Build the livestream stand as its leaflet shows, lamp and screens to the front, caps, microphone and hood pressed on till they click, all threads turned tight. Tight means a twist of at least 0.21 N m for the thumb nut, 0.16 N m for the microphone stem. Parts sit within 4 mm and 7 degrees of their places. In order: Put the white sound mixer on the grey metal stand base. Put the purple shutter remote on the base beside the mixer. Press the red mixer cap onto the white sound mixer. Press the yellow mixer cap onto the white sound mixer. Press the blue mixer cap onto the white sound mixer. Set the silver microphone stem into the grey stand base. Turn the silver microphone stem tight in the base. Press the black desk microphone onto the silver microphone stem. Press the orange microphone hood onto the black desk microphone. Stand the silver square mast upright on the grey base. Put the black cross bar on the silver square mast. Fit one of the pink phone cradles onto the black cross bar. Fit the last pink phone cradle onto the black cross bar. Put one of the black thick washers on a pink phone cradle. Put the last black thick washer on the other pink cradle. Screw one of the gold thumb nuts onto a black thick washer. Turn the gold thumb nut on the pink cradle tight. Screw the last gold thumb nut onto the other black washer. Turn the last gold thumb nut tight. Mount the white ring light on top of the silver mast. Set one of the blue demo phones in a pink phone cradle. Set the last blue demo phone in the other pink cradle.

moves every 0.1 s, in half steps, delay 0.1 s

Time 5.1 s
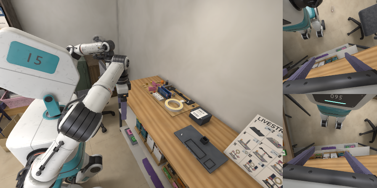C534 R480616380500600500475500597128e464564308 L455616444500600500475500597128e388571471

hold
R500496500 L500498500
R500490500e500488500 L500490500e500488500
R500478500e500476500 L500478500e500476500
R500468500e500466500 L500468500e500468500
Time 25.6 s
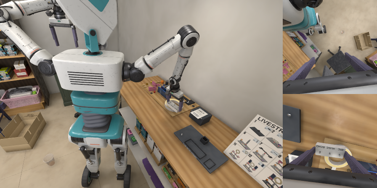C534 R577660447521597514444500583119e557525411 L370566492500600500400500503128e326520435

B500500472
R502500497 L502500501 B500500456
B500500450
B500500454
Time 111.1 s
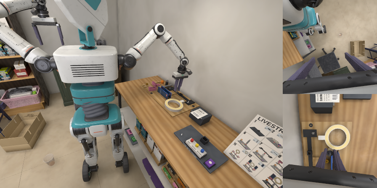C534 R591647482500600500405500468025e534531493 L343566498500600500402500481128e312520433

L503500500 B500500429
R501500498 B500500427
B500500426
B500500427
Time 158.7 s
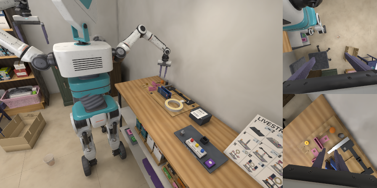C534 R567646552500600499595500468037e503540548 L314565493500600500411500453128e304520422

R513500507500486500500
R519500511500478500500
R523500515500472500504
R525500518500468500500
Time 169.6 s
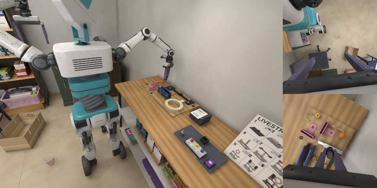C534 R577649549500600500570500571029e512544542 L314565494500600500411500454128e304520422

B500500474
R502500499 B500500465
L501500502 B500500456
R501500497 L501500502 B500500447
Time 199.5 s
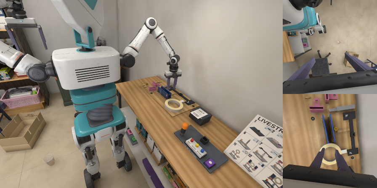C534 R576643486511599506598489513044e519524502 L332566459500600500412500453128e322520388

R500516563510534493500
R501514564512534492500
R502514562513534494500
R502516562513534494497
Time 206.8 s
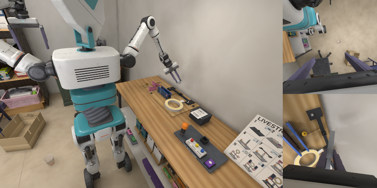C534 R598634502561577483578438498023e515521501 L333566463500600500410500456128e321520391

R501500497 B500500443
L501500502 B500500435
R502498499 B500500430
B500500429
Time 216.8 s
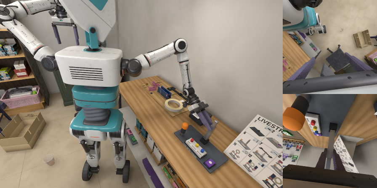C534 R616643374543549424587500549023e562545453 L366565505500600500400500504128e322519449

R499482502500502500500
R499488502500502500500
hold
hold
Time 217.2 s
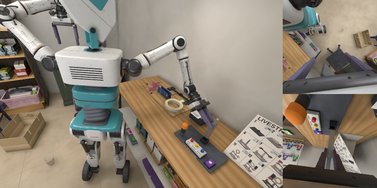C534 R616640375541550424588500548023e560542455 L367565505500600500400500504128e322520449

hold
hold
hold
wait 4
R496502502497496498500
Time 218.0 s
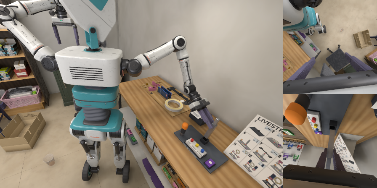C534 R616640375541550424588500548023e560542454 L367565505500600500400500504128e322520449

R497504505494494498500
R498504503496496500500
R497506501498498499500
R497508501
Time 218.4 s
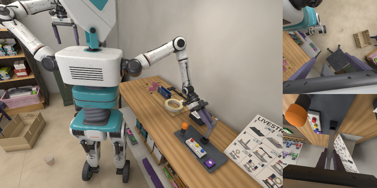C534 R615641375544547424586501550023e560544455 L367565505500600500400500504128e322520449

R500510500
R500510500
R500510500
R500510500
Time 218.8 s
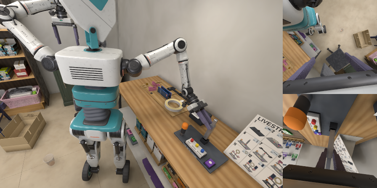C534 R615643375544547424586500551023e561545454 L367565505500600500400500504128e322520449

R500510500
R500510500
R500510500
R499512502
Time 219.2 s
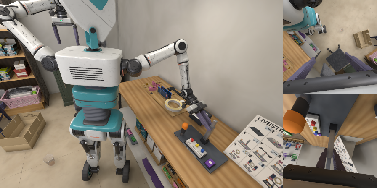C534 R615645375545546424586500550023e562547453 L367565505500600500400500504128e322520449

R499516502
R499520502
R500502500502500501500
hold
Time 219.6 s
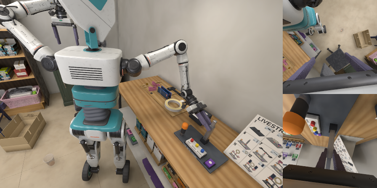C534 R615645375545545423587500550023e563548453 L366566505500600500400500504128e322520449

hold
hold
hold
hold
R500494504501498503500
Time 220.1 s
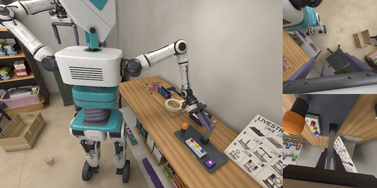C534 R615645375545546423587500550023e563547453 L367565505500600500400500504128e322520449

R500488504
R498482503
R499480502500500500500
R500482500
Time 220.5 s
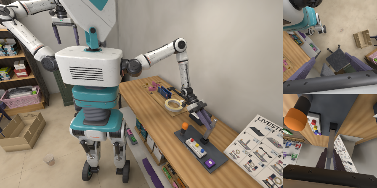C534 R615643376545547424586501551023e562545454 L367565505500600500400500504128e322520449

R502484501499500502500
hold
R502496501
hold
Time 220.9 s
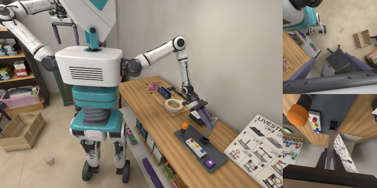C534 R615640376544547424586502551023e560543455 L367565505500600500400500504128e322520449

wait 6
R499502497
R500504493501502498500
R502506494499502497500
R501508498
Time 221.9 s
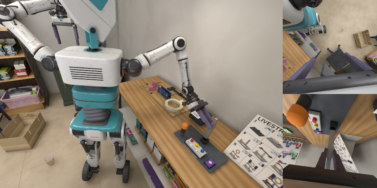C534 R615641375544547424586501551023e560543455 L367565505500600500400500504128e322520449

R500510500
R500510500
R500510500
R500510500
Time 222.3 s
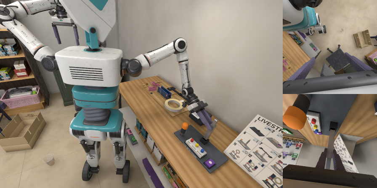C534 R615643375544546423586501550023e562545454 L367565505500600500400500504128e322520449

R499510502
R499510502
R500510500
R500510500
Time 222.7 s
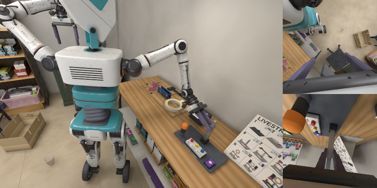C534 R615645375544546423586501550023e563547453 L367565505500600500400500504128e322520449

R500514500
R500520500
R501502498
hold
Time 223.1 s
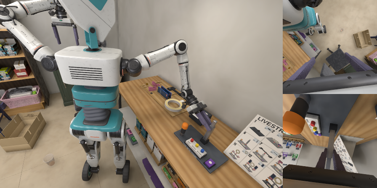C534 R615645375544545423587500550023e563548452 L366566505500600500400500504128e322520449

hold
hold
hold
R500502500500500500500
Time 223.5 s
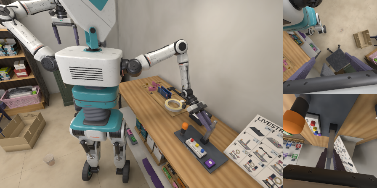C534 R615645375544546423586501550023e563547452 L367566505500600500400500504128e322520449

R497498501
R497490501
R499484502
R499480502
R499482502
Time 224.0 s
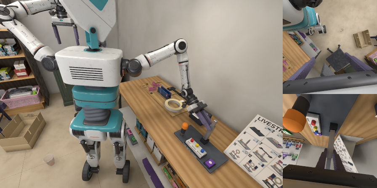C534 R615644375544546423586500550023e562546453 L367565505500600500400500504128e322520449

R500482500500500500500
R500486500
hold
R500498500
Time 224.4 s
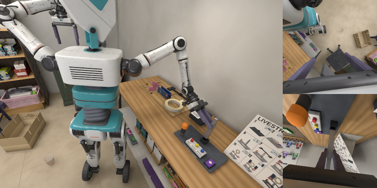C534 R615640375544547423586500550023e560543454 L367565505500600500400500504128e322520449

hold
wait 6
R500502500
R502506501500502500500
R504508500
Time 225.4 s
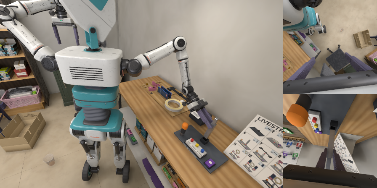C534 R615640375544547423587500550023e560543454 L367565505500600500400500504128e322520449

R502510504498502499500
R501510503
R500510500
R500510500
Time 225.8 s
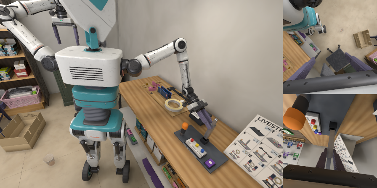C534 R615643376543546422587500549023e562545454 L367565505500600500400500504128e322520449

R500510500
R500510500
R500510500
R500512500
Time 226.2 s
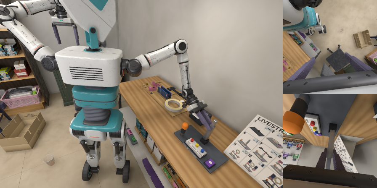C534 R615645376543546422587501549023e563547453 L367565505500600500400500504128e322520449

R501514503
R502514504
R502512504
R501510503503498499500
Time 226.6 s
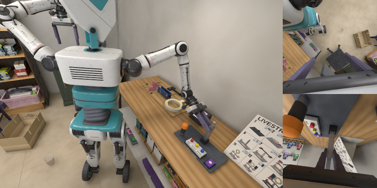C534 R615648375543545422587501548023e564549451 L367565505500600500400500504128e322520449

R501510503
R501512503
R501516503
R502514504
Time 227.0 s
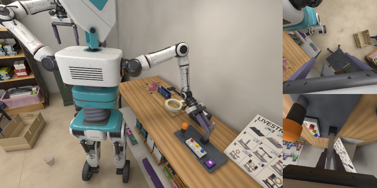C534 R615650375543545422587501549023e565550450 L367565505500600500400500504128e322520449

R502512504
R502512504
R502514504
hold
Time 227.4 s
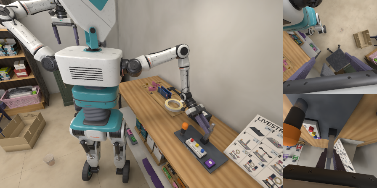C534 R615652375543545422587501549023e566552449 L367565505500600500400500504128e322520449

R500500500500500500500
R501500503
R502500501502498501500
hold
